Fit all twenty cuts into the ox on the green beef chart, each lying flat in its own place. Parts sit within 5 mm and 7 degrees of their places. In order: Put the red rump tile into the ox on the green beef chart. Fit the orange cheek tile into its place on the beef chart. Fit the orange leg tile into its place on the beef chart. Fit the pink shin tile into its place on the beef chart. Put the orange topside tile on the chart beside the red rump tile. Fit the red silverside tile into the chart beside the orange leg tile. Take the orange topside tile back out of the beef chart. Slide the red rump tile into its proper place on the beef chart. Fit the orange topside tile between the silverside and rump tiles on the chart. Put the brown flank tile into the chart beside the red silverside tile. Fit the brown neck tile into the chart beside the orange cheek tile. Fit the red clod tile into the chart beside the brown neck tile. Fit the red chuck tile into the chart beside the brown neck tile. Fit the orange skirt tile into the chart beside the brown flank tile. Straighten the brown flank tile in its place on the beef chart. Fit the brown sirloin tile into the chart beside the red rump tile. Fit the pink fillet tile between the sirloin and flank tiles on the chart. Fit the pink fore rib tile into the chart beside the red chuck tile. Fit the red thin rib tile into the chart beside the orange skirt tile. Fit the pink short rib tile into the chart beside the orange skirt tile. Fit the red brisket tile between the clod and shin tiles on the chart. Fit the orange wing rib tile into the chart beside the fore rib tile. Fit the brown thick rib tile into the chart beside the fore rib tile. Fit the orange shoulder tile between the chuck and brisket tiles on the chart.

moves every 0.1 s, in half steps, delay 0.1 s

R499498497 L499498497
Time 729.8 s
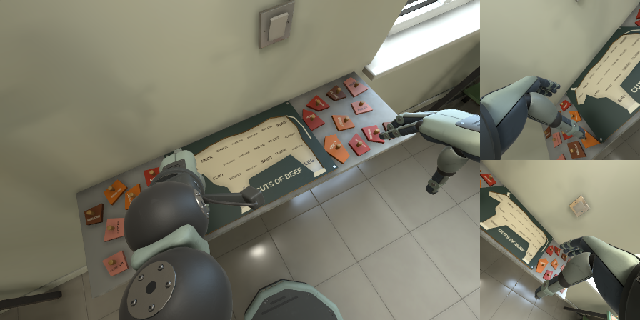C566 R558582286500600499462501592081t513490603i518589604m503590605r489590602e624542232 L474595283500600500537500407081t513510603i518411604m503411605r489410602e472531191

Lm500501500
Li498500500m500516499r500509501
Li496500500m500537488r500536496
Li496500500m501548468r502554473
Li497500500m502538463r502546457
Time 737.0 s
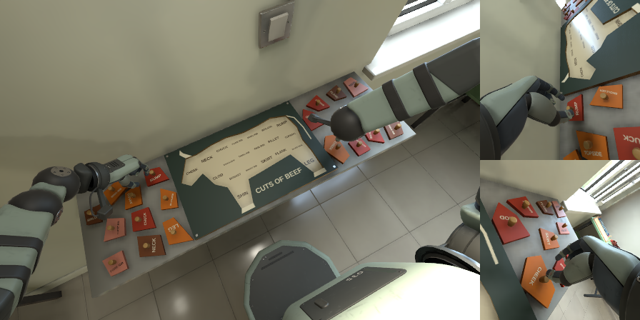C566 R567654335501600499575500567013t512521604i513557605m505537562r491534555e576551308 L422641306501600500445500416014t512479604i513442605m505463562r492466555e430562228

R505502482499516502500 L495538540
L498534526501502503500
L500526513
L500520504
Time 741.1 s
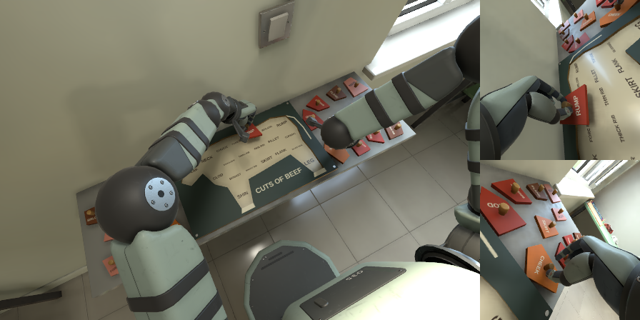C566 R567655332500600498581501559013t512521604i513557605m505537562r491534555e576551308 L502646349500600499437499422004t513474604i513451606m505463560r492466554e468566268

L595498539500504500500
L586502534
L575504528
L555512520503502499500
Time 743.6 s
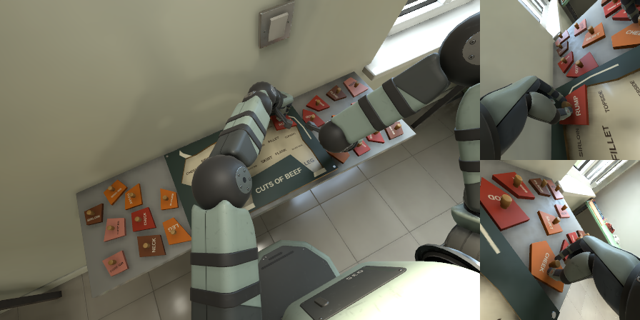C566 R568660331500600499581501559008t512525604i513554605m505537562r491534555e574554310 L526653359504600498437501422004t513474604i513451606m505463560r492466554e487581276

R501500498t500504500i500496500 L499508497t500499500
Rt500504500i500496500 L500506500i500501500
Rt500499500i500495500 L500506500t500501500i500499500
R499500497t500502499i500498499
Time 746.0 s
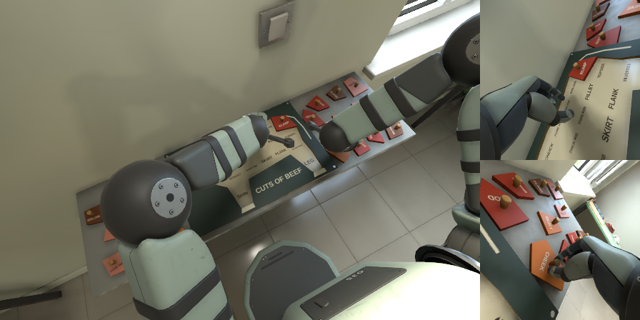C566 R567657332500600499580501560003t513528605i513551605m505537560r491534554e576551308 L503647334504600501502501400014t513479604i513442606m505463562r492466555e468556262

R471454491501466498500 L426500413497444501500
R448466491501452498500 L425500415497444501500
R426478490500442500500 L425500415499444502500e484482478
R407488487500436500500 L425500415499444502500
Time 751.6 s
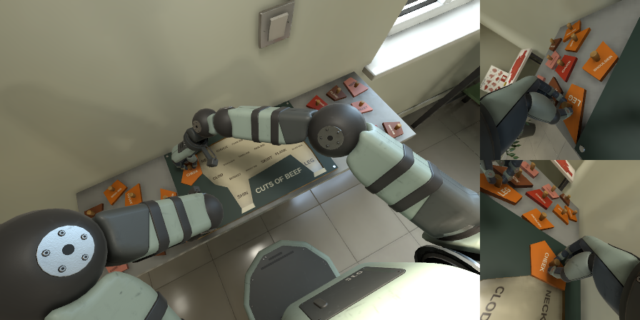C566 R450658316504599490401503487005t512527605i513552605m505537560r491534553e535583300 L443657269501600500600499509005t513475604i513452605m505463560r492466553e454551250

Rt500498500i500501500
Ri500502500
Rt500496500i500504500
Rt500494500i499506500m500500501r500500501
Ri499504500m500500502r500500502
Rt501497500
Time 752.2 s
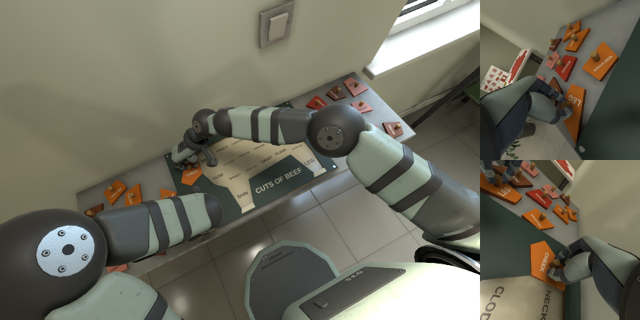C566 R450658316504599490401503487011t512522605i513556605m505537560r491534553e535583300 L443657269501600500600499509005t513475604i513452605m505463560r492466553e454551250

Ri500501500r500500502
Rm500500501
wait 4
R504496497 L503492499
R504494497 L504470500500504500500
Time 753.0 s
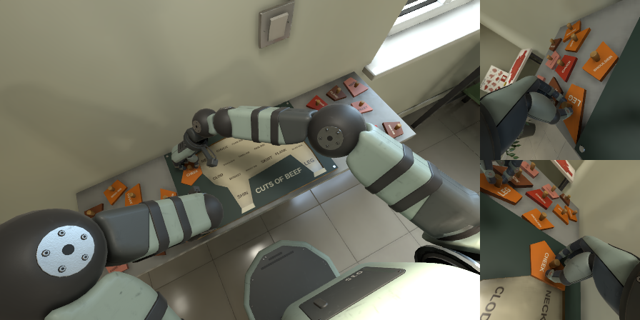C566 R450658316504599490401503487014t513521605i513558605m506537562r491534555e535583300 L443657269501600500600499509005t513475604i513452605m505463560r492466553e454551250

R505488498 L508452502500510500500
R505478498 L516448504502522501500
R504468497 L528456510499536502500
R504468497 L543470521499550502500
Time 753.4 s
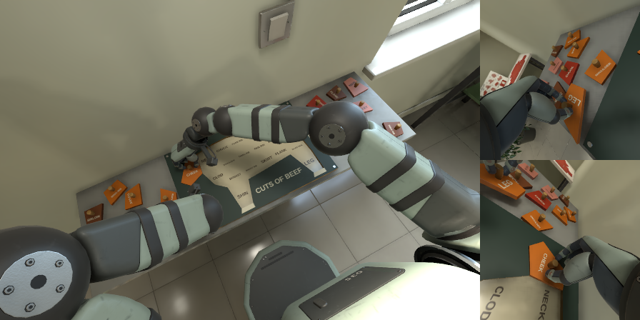C566 R450655316504599490401503487014t513521605i513558605m506537562r491534555e536581300 L445648270501600501600499498005t513475604i513452605m505463560r492466553e456543243

R504474500500502500500 L558482531500560500500e511488492
R510484503500504500500 L573492538500564500500e510496503
R517490507500508500500 L579496539500564500500
R535496516500516500500 L582498541500564500500
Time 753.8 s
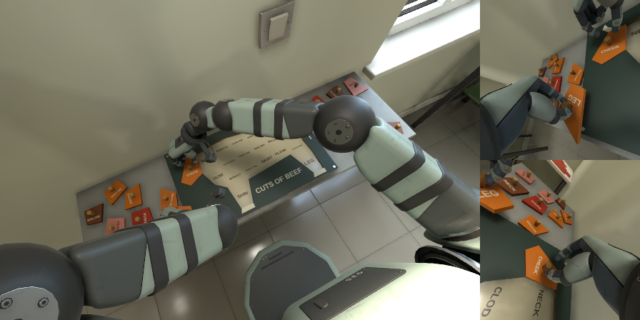C566 R451650317504599491401503489014t513521605i513558605m506537562r491534555e538577301 L457645277500600500590500456005t513475604i513452605m505463560r492466553e460541243

R552498525500524500500 L582498541500564500500
R572498536502528501500e560464536 L582498541500564500500
R588498544502530501500 L582498541501564498500
R598498550503532499500 L582500541501564498500
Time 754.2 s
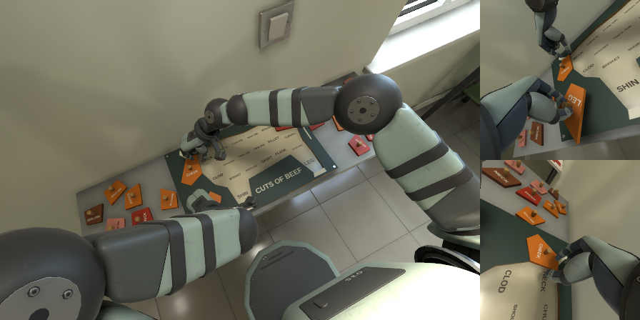C566 R460650322502600490400503504014t513521605i513558605m506537562r491534555e545571305 L472645284500600499565500424005t513475604i513452605m505463560r492466553e461541245

R600500551503532499500 L582500541500564500500
R602498551503532499500 L581498540500566500500e469530508
R602498551500532500500 L581498540500566500500e466534509
R599498552500532500500 L579498539500564500500e470536514
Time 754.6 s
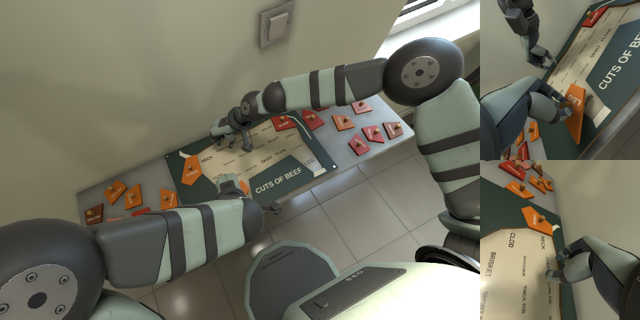C566 R483650334500600492405502530014t513521605i513558605m506537562r491534555e566562313 L491645294500600499517499402005t513475604i513452605m505463560r492466553e456546247

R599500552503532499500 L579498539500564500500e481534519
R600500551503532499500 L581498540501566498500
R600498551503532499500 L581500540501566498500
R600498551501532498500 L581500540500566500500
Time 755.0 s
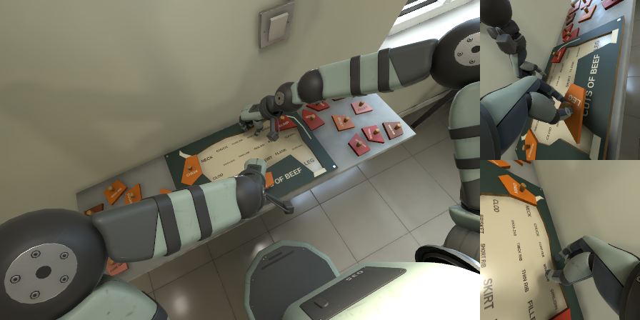C566 R503650345498600493414502551014t513521605i513558605m506537562r491534555e581559314 L508645303500600499471499404005t513475604i513452605m505463560r492466553e454553252

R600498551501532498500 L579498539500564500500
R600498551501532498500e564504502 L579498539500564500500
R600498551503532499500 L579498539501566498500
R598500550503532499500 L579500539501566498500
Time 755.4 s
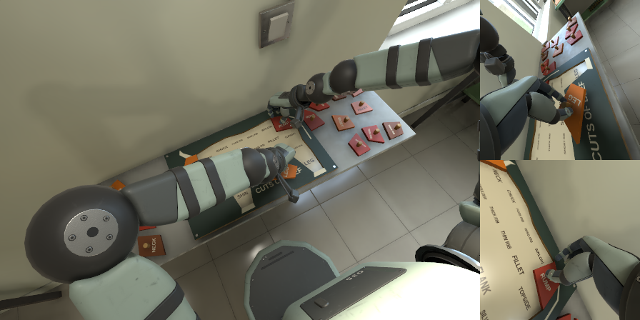C566 R524650357498600495428502570014t513521605i513558605m506537562r491534555e596558314 L524645312500600499431499428005t513475604i513452605m505463560r492466553e461558260

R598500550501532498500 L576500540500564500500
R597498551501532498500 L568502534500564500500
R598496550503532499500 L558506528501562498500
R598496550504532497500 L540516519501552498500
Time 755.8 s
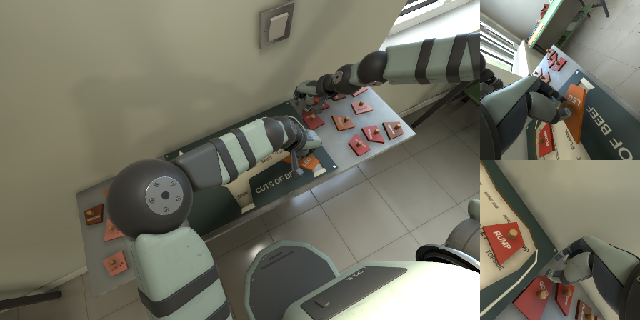C566 R545650368498600496446502584014t513521605i513558605m506537562r491534555e606559312 L540646320499600498406499467005t513475604i513452605m505463560r492466553e474565269

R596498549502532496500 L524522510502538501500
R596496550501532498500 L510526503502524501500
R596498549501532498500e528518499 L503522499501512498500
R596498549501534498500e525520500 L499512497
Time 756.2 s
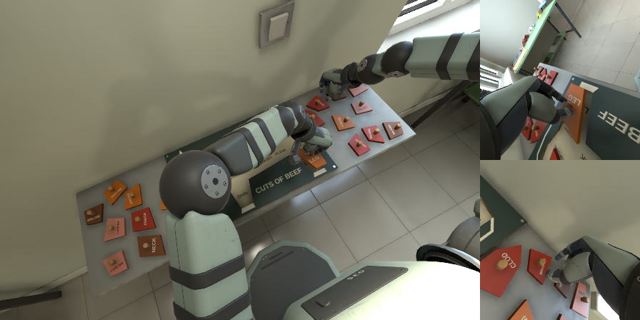C566 R566650379498600498468502595014t513521605i513558605m506537562r491534555e613561311 L545651323499600499400499491005t513475604i513452605m505463560r492466553e481570273

R595498548501534498500 L499502497500500500500
R593496547502532496500
R584498542502530496500
R567496535503528499500
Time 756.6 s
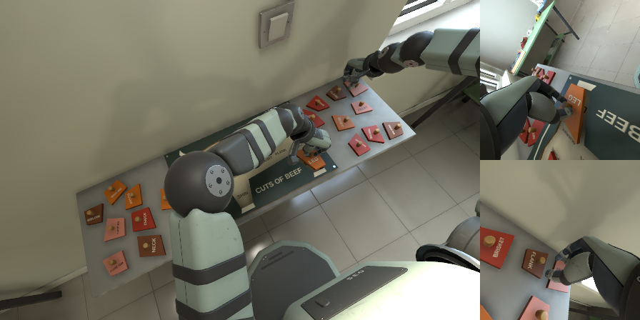C566 R586650390500600498491501600014t513521605i513558605m506537562r491534555e616564311 L545652323500600499400500492005t513475604i513452605m505463560r492466553e481571273

R549498523503524499500
R530500511501516498500
R513504505501510498500
R504510500
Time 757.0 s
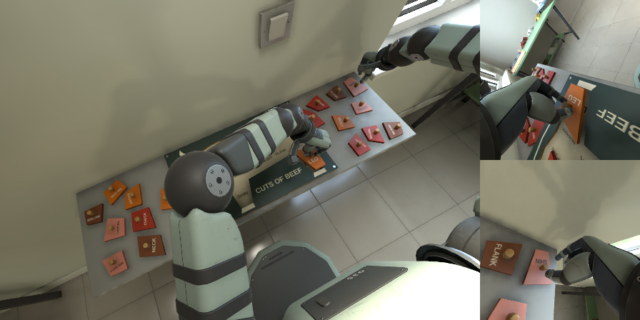C566 R595650395500600499505501600014t513521605i513558605m506537562r491534555e616566312 L545652323500600499400500492005t513475604i513452605m505463560r492466553e481571273

R501514498
R499516497
R499514497
hold
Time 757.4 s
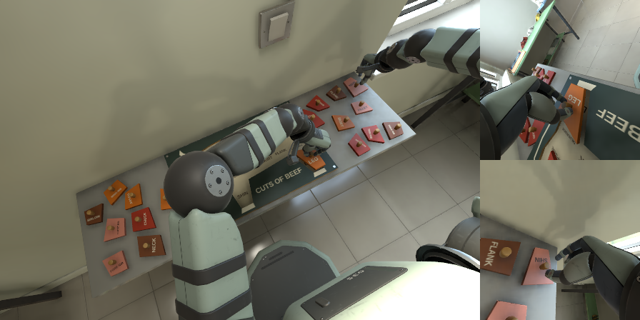C566 R596654395500600499507501600014t513521605i513558605m506537562r491534555e615568314 L545652323500600499400500492005t513475604i513452605m505463560r492466553e481571273

R499500497
hold
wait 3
R498496495 L497498496
R497496494 L496498495
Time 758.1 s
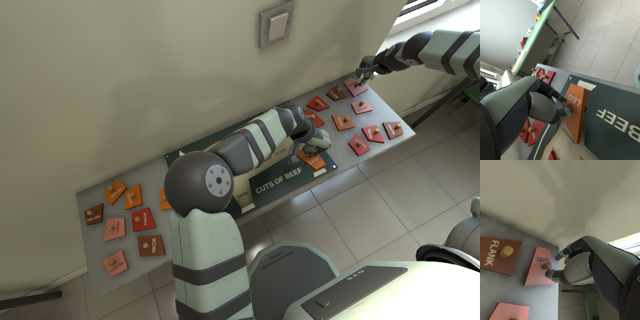C566 R596655395500600500507500600014t513521605i513558605m506537562r491534555e615568314 L545652323500600499400500492005t513475604i513452605m505463560r492466553e481571273

hold
R497498496
hold
hold
R499504497 L499500497500500504500
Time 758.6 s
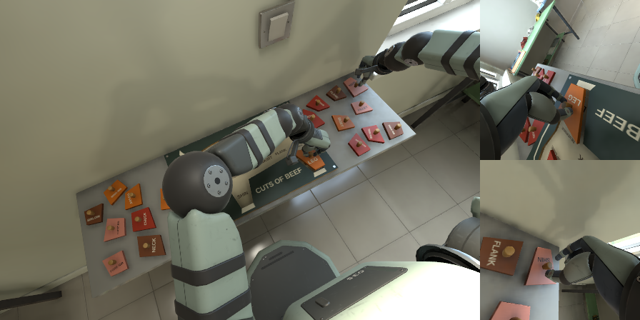C566 R595655395500600500507500600014t513521605i513558605m506537562r491534555e615568314 L545652323500600499400500492005t513475604i513452605m505463560r492466553e480571273

R499514497t500502500 L499502497499500511500
R499522497t500506500i500496500 L499502497501500512500
R499522497t500507500i500495500 L499504497
R497514496500500500500t499506500i500495500 L499506497
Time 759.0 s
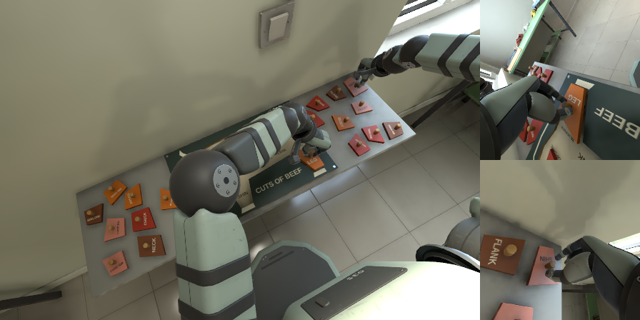C566 R595658395500600499507501600010t513523605i513556605m506537562r491534555e614570315 L545652323494600499401493492005t513475604i513452605m505463560r492466553e484569273

R497504496t500506500i501495500 L497508496
Rt500506499i501495500 L497508496
Rt500506499i500495500 L500508496t501497500i500502500
Rt500503499i500497499 L503508495t500499500i500501500
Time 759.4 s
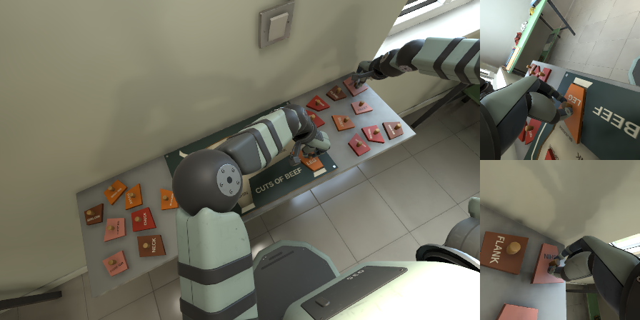C566 R595660395500600499507501600003t513529605i513552606m506537562r491534555e614570315 L544654322493600499401493492005t513475604i513452605m505463560r492466553e484571273

Rm500500499r500500499 L502506492t500501500i500500499
Rm500500498r500500498 Li500500499
R499498497 Lt500501500i500499500
L499498497t500501500i500498500
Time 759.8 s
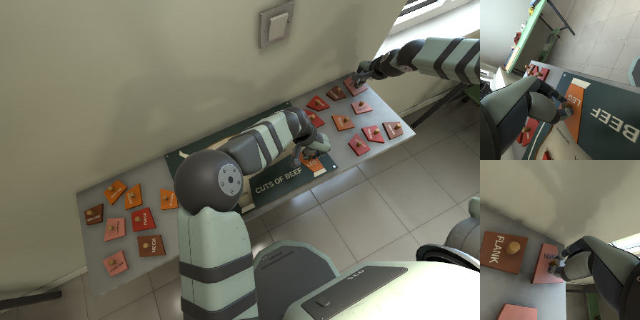C566 R595660395500600499507501600002t512529605i513551605m506537561r491534554e614571315 L545655322493600499401493492006t513476604i513451605m505463560r492466553e484571273

Lt500502500i500498500
Lt500505500i499494500
Lt500504500i499493500m500500501r500500501
Lt500502500r500500502
Li500496500m500500502
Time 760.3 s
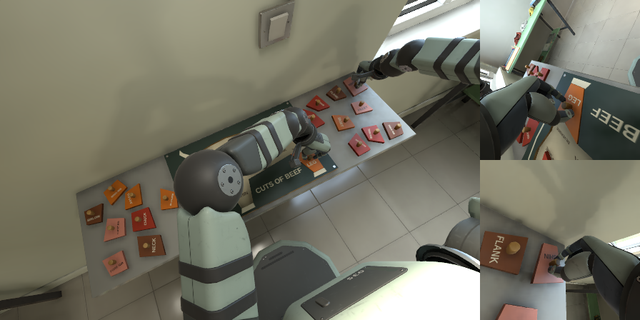C566 R595660395500600499507501600002t512529605i513551605m506537560r491534553e614571315 L545655322493600499401493492012t512479604i513446605m505463560r492466553e484571273

R497482496500498500500 L499490497t500499500
R498460495500496500500 L499474497
R492448489500486500500 L496464495
R483450480500474500500 L492464494
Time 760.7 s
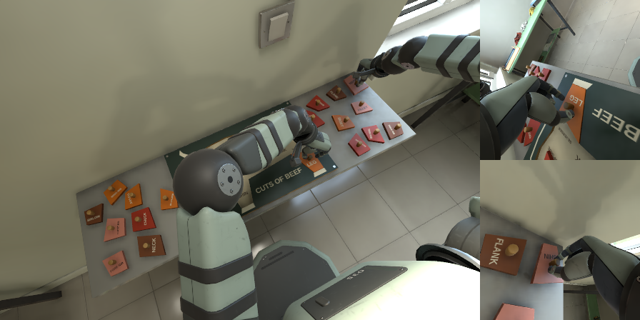C566 R595655395500600499505501600002t512529605i513551605m506537560r491534553e615567313 L545652322494600499401493492014t512479604i513443605m505463562r492466555e483568272

R467460464500460500500 L480474492500498500500
R451474452500448500500e532486478 L464484490e470496493
R435486439500440500500e531492480 L443492488498496499500
R423494428500438500500 L425496483499496497500
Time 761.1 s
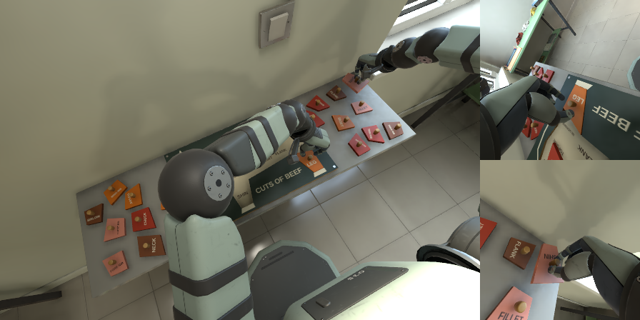C566 R587648387500600499474501596002t512529605i513551605m506537560r491534553e622563308 L540647321493600499401493491014t512479604i513442605m505463562r492466555e477565270

R417496422500438500500 L408498481501496498500
R416496419499440502500 L398498478501496498500
R418498420499440502500 L395500476
R417498422500438500500 L395500476501498498500
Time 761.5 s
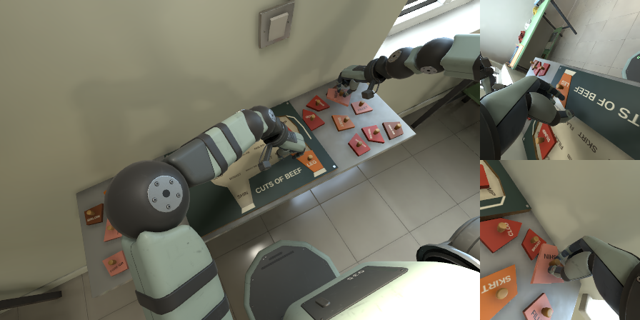C566 R570648372500600499435500576002t512529605i513551605m506537560r491534553e623560306 L520647317495600499401495488014t512479604i513442605m505463562r492466555e463562263

R417498422498438499500 L395500476501496498500
R417498422497440501500e473496513 L395498476
R418498420499440502500e467498514 L394498478498496499500
R418498420500440500500e458494516 L397498477498496499500
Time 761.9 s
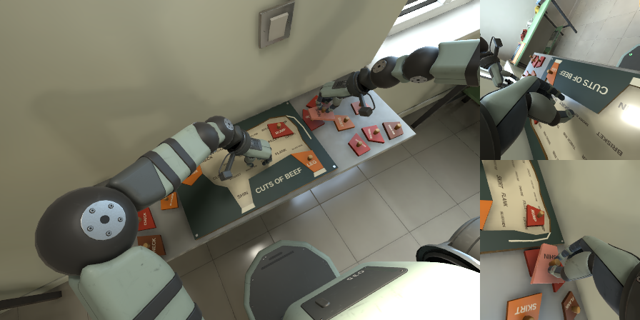C566 R552647355500600499408501540002t512529605i513551605m506537560r491534553e618558307 L498647313496600499401496486014t512479604i513442605m505463562r492466555e451561255

R418498420500438500500 L396498479500496500500
R417498422499438502500 L394498478501496498500
R417498422499440502500 L395500476501496498500
R417498422500440500500 L395498476
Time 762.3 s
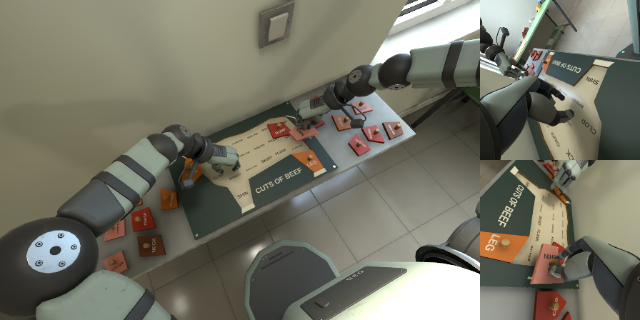C566 R535648339500600499400500496002t512529605i513551605m506537560r491534553e606556311 L476647309497600499402497482014t512479604i513442605m505463562r492466555e442561246

R417498422500440500500 L394498478500496500500
R418498423500440500500 L397500477500496500500
R419498421500440500500 L397500477500496500500
R419498421500440500500 L397498477
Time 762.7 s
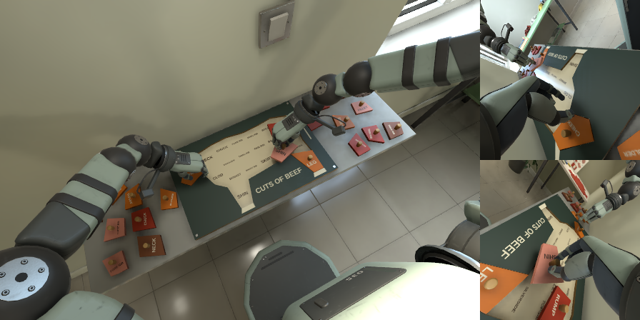C566 R518647323500600499411500454002t512529605i513551605m506537560r491534553e587555313 L454647305498600499402498480014t512479604i513442605m505463562r492466555e437562241

R419498421497440501500 L397498477500496500500
R418498423499440502500 L398498478501496498500
R425500429499440502500 L398498478501496498500
R433504435500440500500 L398498478
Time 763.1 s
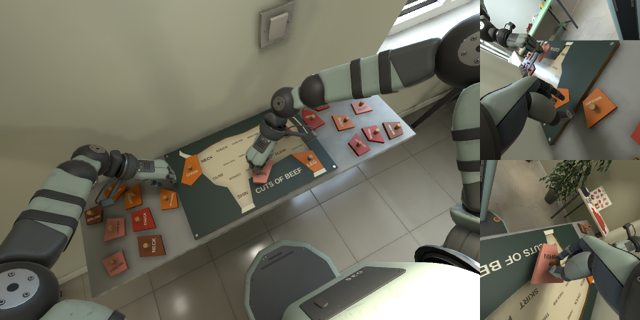C566 R500647307500600498440499420002t512529605i513551605m506537560r491534553e566558310 L432647301499600500403499477014t512479604i513442605m505463562r492466555e433567238

R448510448500446500500 L406500480500496500500
R465518463500456500500 L417502481
R483524480499470502500 L438506485500496500500
R495526493501482503500 L457512491
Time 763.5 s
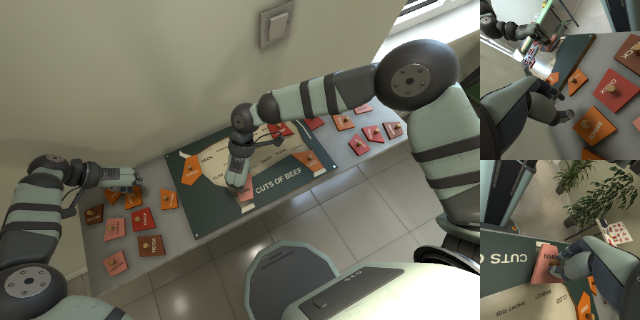C566 R490650297501600498473499404002t512529605i513551605m506537560r491534553e552563306 L412648297500600500403500475014t512479604i513442605m505463562r492466555e430577239

R501518498 L478516495
R503508499500498500500 L493516496
L502512496
hold
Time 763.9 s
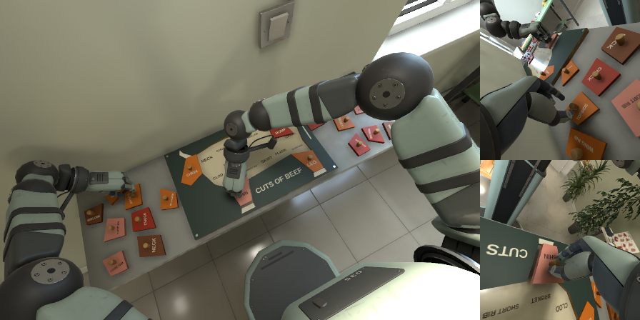C566 R489654297500600498478498403002t512529605i513551605m506537560r491534553e550565306 L407651297501600500403500474014t512479604i513442605m505463562r492466555e429581240

L504500497
hold
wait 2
R504498500
R506500501 L507496499
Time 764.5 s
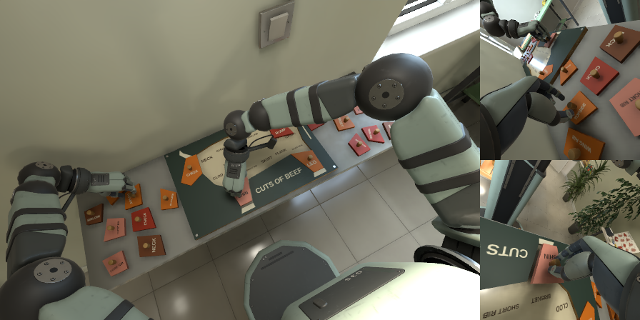C566 R489653297500600498478498403002t512529605i513551605m506537560r491534553e550565306 L407652296500600500403500474014t512479604i513442605m505463562r492466555e429582240

R506500501 L509496500
hold
hold
hold
R502500496501500498500 L505508496
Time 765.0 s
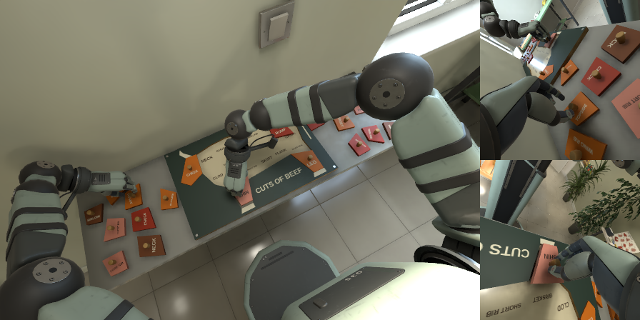C566 R490654297500600498478498403002t512529605i513551605m506537560r491534553e550565306 L408652297500600500403500474014t512479604i513442605m505463562r492466555e429581240

R503500495500500496500 L505520496t500498500i500501500
R502502496 L504524497t500495500i500504500
L503520499t500495500
R503506499 L504512497t500495500i500504500
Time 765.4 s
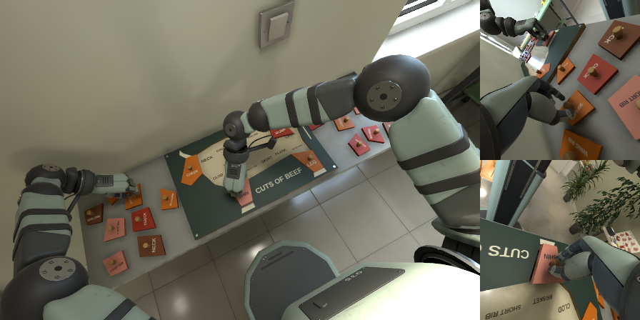C566 R490654297503600498478499403002t512529605i513551605m506537560r491534553e549566306 L408657296500600500403500474009t513476604i513445605m505463562r492466555e429585241

R504508497 Lt500496500i500504500
R504508497 Lt500496500i500504500
R503508495t500502499m500500499 Lt500496500i500504500
R503508495t500501500i500499500m500500499 Lt500496500i500505500
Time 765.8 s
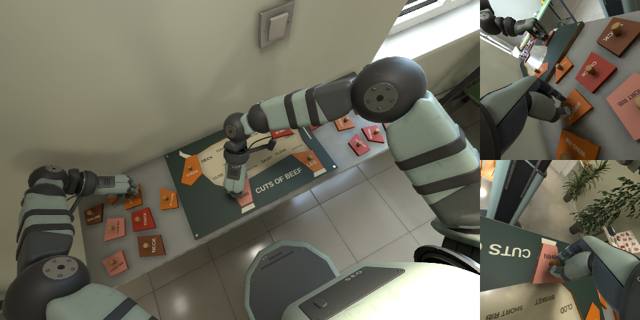C566 R490656297502600498478499403003t512529605i513551605m506537560r491534553e548567306 L408657296500600500403500474004t513472605i513449605m505463562r492466555e429585241

R503506495t500499500i500501500m500500501 Lt500498499i500502499
R505502496m500500501 Lm500500499r500500499
Rt500499500i500501500 Lm500500498
Rt500499500i500502500 Lr500500498
